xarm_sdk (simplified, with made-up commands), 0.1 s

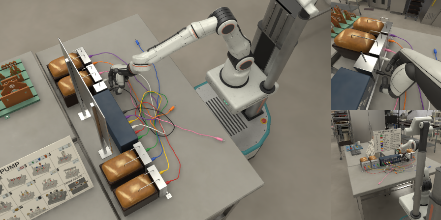R 732 -188 43, 45 18 -88, -5 -97 -22, 9, tips 24 44 155, 25 88 156, 9 62 105, -14 57 94, -30 55 85. Base. Camera 1070 799 1583, -29 -42 -86, -86 51 4
arm.set_servo_cartesian([731.9, -187.7, 43.0, -166.0, -25.2, -8.8])
arm.set_gripper_position(58)
arm.move_thumb(24.1, 44.4, 154.6)
arm.move_index(24.8, 88.4, 156.5)
arm.move_middle(9.0, 61.7, 105.4)
arm.move_ring(-13.9, 57.0, 93.5)
arm.move_little(-30.4, 55.3, 84.7)
base.move(0.0, 0.0, 0.0)

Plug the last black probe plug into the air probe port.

arm.set_servo_cartesian([728.4, -189.5, 51.9, -166.0, -25.2, -8.7])
arm.set_gripper_position(56)
arm.move_thumb(24.4, 44.3, 154.7)
arm.move_index(24.7, 87.8, 156.4)
arm.move_middle(9.0, 61.9, 105.8)
arm.move_ring(-14.0, 57.8, 92.9)
arm.move_little(-30.0, 55.5, 84.4)
